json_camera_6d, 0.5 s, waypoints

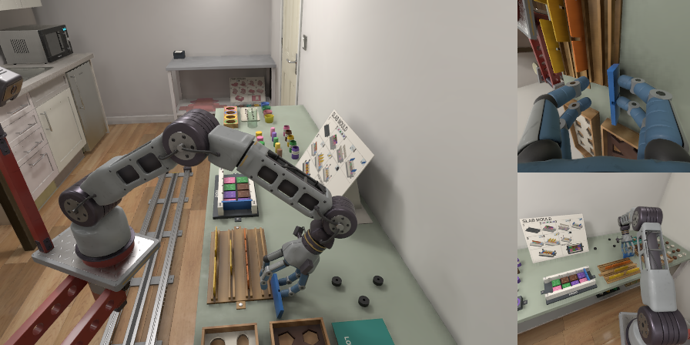R 40 283 822, -57 73 38, 82 46 35, 41, tips 18 -28 147, 18 28 147, -18 28 147, -18 -28 147. Base. Camera 708, -1 -86 -50
{"arm": {"position": [0.040, 0.283, 0.822], "rotation": [-0.077, -0.510, 0.857, 0.820, 0.457, 0.346], "gripper": 0.041, "thumb": [0.018, -0.028, 0.147], "index": [0.018, 0.028, 0.147], "middle": [-0.018, 0.028, 0.147], "ring": [-0.018, -0.028, 0.147]}, "base": [0.000, 0.000, 0.000]}

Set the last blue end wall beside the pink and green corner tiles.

{"arm": {"position": [0.032, 0.297, 0.829], "rotation": [-0.081, -0.511, 0.856, 0.997, -0.054, 0.062], "gripper": 0.040, "thumb": [0.018, -0.028, 0.146], "index": [0.018, 0.028, 0.147], "middle": [-0.018, 0.028, 0.147], "ring": [-0.018, -0.028, 0.146]}, "base": [0.000, 0.000, 0.000]}
